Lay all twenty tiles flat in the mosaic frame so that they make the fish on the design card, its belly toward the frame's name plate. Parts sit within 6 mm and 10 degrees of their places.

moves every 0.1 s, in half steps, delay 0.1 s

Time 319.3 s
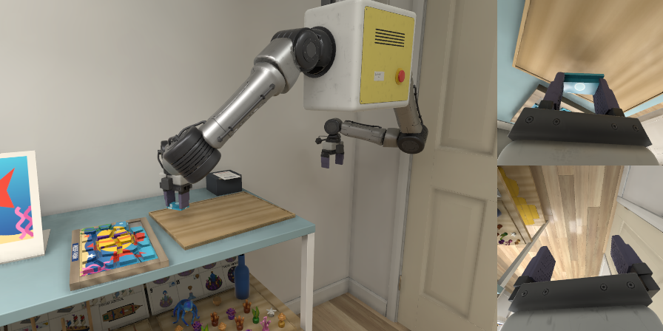C513 R593589625500600500578500563094e662551581 L432592510501600500581499441050e462533435

L390500437500574500500
L410504450500562500500
L435506464501546502500
L468512481500524503500
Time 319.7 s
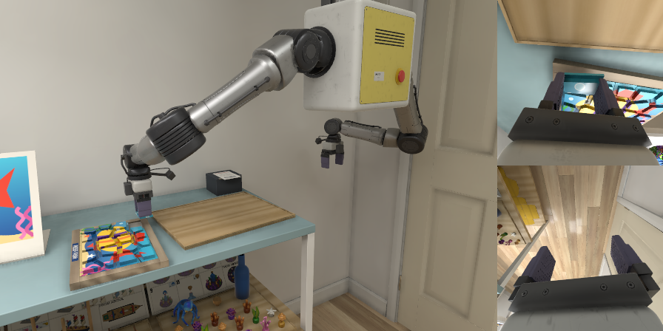C513 R593589624500600500578500563094e662551581 L409593497501600500540500408050e455523433

L492516493498508501500
L501516502
L501510502
L500504500
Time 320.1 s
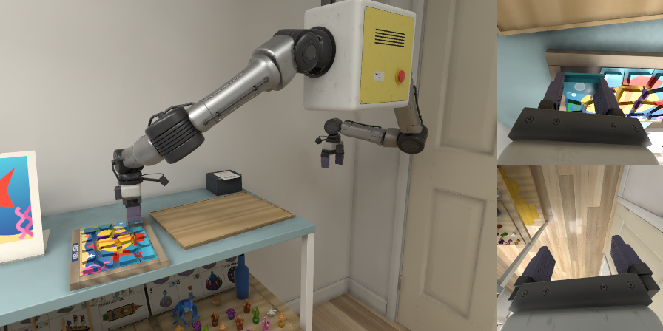C513 R593589624500600500578500563094e662551582 L405595494500600500530500405050e454523434

L500502500
hold
hold
hold
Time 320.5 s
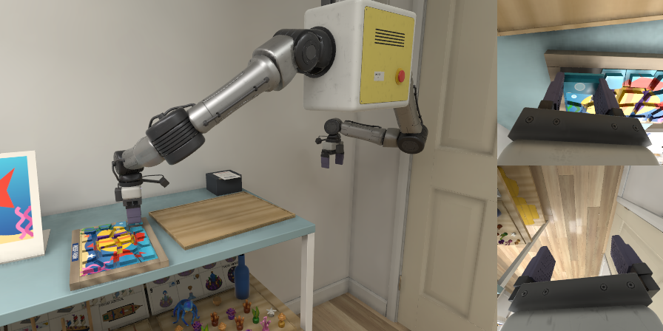C513 R593589625500600500578500563094e662551582 L405596494500600500530500405050e455524435

L500504500
L501508502
L501512502
L501510502
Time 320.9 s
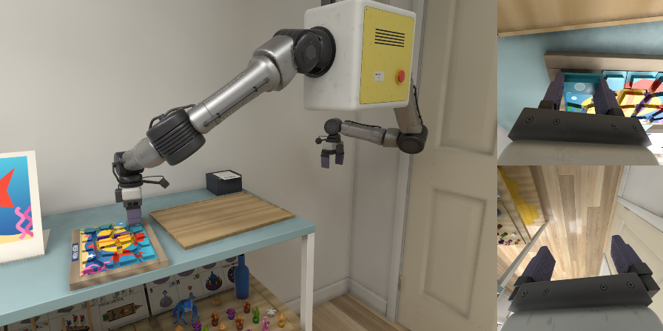C513 R593589624500600500578500563094e662551582 L405597494500600500530500405050e455524435

L500510500
L500510500
L500510500
L500508500
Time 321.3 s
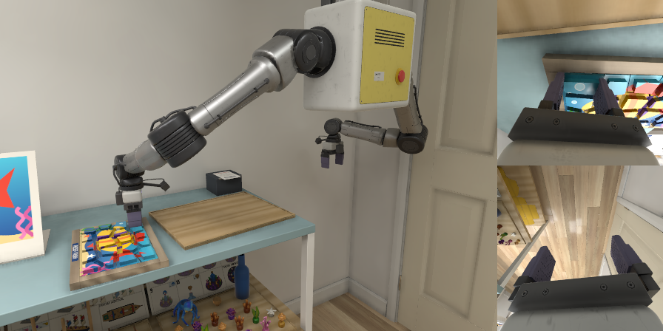C513 R593589624500600500578500563094e662551582 L406600495500600500530500405050e455525436

L500506500
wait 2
L500502500500500500510
L500502500500500500504
hold
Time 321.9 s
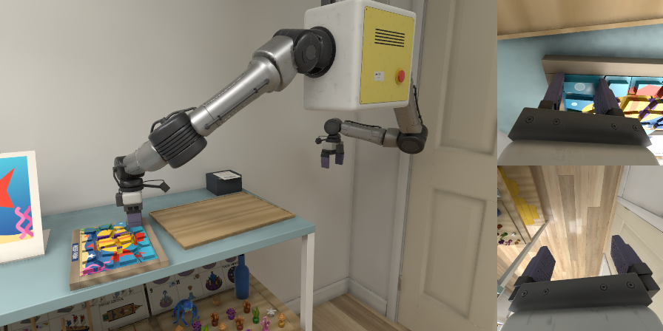C513 R593589624500600500578500563094e662551582 L405601495500600501530501405050e455526436

hold
hold
hold
hold
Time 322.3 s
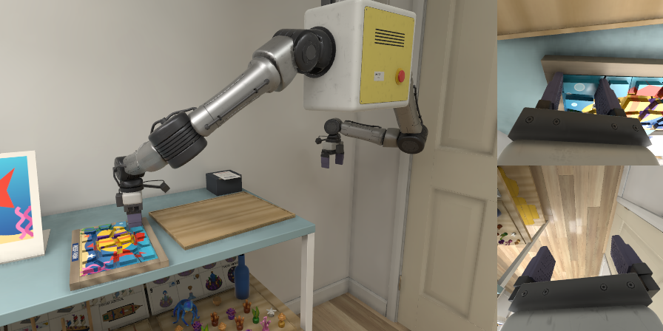C513 R593589625500600500578500563094e662551582 L405601495500600500530500405054e455526436

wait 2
L500476500
L503450500
L506434501500502500500
L516430505500504500500
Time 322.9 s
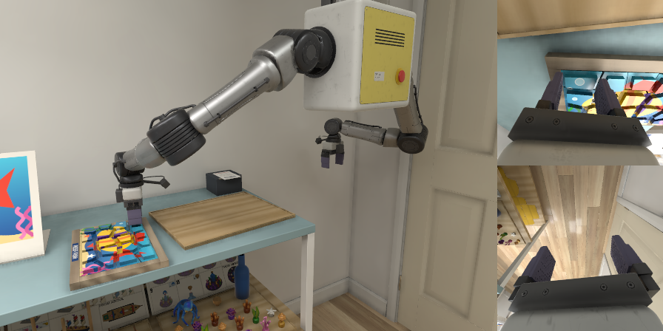C513 R593589625500600500578500563094e662551582 L406596495500600500530500405054e455523434

L542428516499508498500
L570434527499512498500
L591458534500514500500
L600484537500516500500
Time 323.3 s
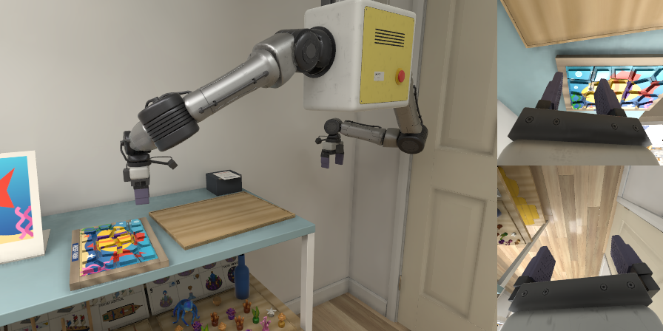C513 R593589624500600500578500563094e662551582 L414580498500600500525500403054e453514429

L588498531500514497500
L564500525500510497500
L531500512
L511500504
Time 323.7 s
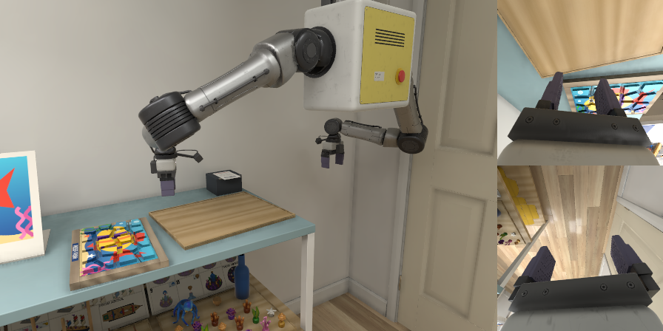C513 R593589625500600500578500563094e662551582 L432578505500600500515500401054e454515428

hold
hold
hold
hold
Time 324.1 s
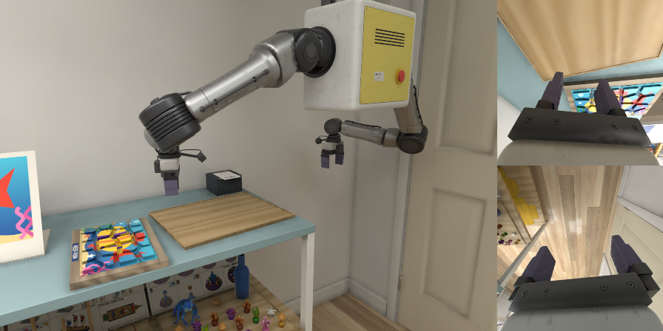C513 R593589625500600500578500563094e662551582 L434578505500600500515500401054e454516428

hold
hold
hold
hold
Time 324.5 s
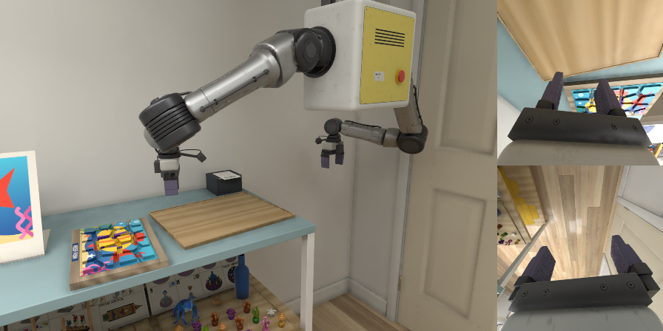C513 R593589625500600500578500563094e662551582 L434578505500600500515500401054e454516428

hold
hold
hold
hold
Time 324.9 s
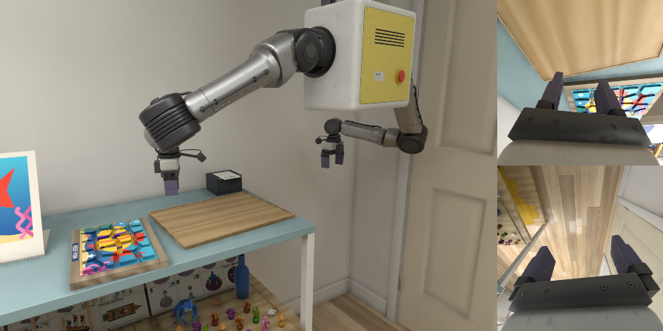C513 R593589625500600500578500563094e662551582 L434578505500600500515500401054e454516428

done
